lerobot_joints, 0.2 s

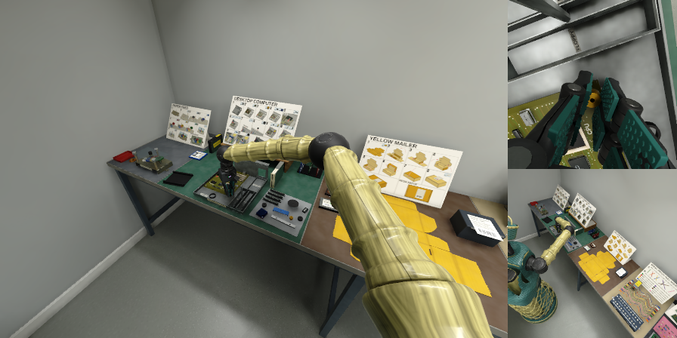R joints 96 15 61 67 -72 -68 -150, 912 -16 45, 0 1 -100, -29 96 1, 13. Torso joints 722. Base. Head -10 35. Camera 137 -15 727, 81 -14 -57, -17 -98 0
{"j1.pos": 96.3, "j2.pos": 14.6, "j3.pos": 61.1, "j4.pos": 66.6, "j5.pos": -72.2, "j6.pos": -67.7, "j7.pos": -149.8, "grip.pos": 11, "t1.pos": 721.6, "forward.pos": 0.0, "left.pos": 0.0, "turn_left.pos": 0.0, "pan.pos": -10.0, "tilt.pos": 35.1}

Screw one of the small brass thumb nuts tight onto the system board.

{"j1.pos": 99.3, "j2.pos": 12.9, "j3.pos": 55.0, "j4.pos": 66.8, "j5.pos": -66.4, "j6.pos": -64.2, "j7.pos": -134.6, "grip.pos": 0, "t1.pos": 720.8, "forward.pos": -0.1, "left.pos": 0.0, "turn_left.pos": 0.0, "pan.pos": -9.9, "tilt.pos": 35.0}
